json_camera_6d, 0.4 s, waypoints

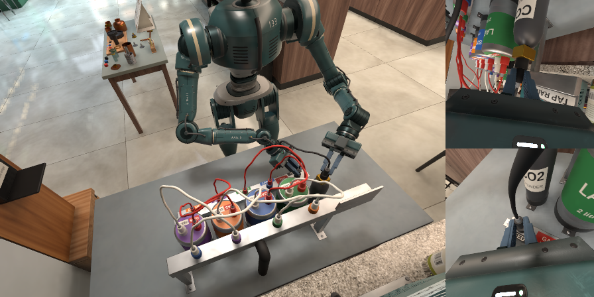R 311 92 930, 72 67 16, -54 69 -49, 16. L 356 72 755, -48 87 -2, 78 42 -46, 16. Base. Camera 868, -10 -64 -76
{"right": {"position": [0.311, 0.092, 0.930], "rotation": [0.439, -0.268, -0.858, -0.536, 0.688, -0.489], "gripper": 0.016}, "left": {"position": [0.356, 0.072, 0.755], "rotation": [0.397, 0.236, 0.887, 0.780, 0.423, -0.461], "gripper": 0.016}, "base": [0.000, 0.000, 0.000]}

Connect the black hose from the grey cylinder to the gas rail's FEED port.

{"right": {"position": [0.312, 0.091, 0.928], "rotation": [0.429, -0.277, -0.860, -0.536, 0.689, -0.489], "gripper": 0.030}, "left": {"position": [0.356, 0.071, 0.754], "rotation": [0.392, 0.248, 0.886, 0.780, 0.421, -0.463], "gripper": 0.030}, "base": [0.000, 0.000, 0.000]}
